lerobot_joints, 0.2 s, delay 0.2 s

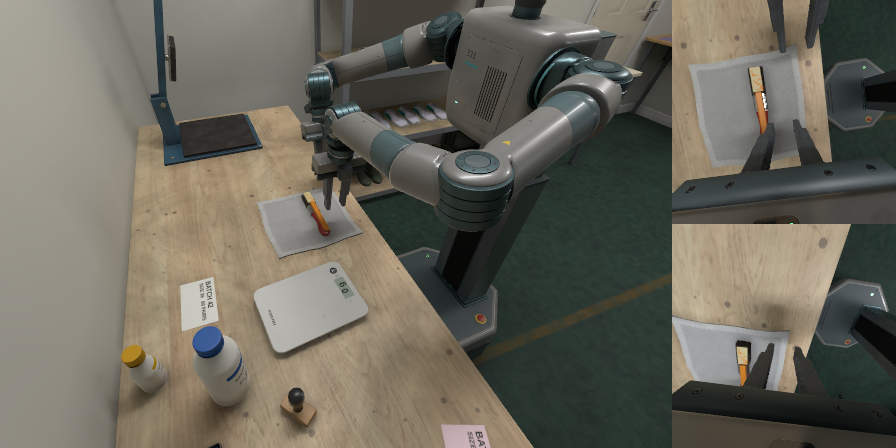R joints 57 44 -61 122 -102 90 -19, 501 -146 57, 0 29 -96, -100 1 0, 36. L joints 85 22 -93 107 -96 78 -5, 544 2 68, 1 -14 -99, -100 1 -1, 34. Torso joints 774. Base. Camera 832 652 644, -30 -67 -68, -92 40 2
{"right_j1.pos": 57.2, "right_j2.pos": 43.9, "right_j3.pos": -61.2, "right_j4.pos": 122.5, "right_j5.pos": -102.3, "right_j6.pos": 89.9, "right_j7.pos": -18.7, "right_grip.pos": 28, "left_j1.pos": 84.9, "left_j2.pos": 22.2, "left_j3.pos": -93.4, "left_j4.pos": 107.2, "left_j5.pos": -96.0, "left_j6.pos": 78.1, "left_j7.pos": -5.5, "left_grip.pos": 27, "t1.pos": 773.9, "forward.pos": 0.0, "left.pos": 0.0, "turn_left.pos": 0.0}

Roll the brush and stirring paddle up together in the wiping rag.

{"right_j1.pos": 58.4, "right_j2.pos": 38.3, "right_j3.pos": -62.8, "right_j4.pos": 121.4, "right_j5.pos": -104.1, "right_j6.pos": 91.6, "right_j7.pos": -14.5, "right_grip.pos": 28, "left_j1.pos": 80.8, "left_j2.pos": 31.9, "left_j3.pos": -91.9, "left_j4.pos": 117.8, "left_j5.pos": -98.8, "left_j6.pos": 72.0, "left_j7.pos": -4.7, "left_grip.pos": 27, "t1.pos": 774.1, "forward.pos": 0.0, "left.pos": -0.2, "turn_left.pos": 0.0}
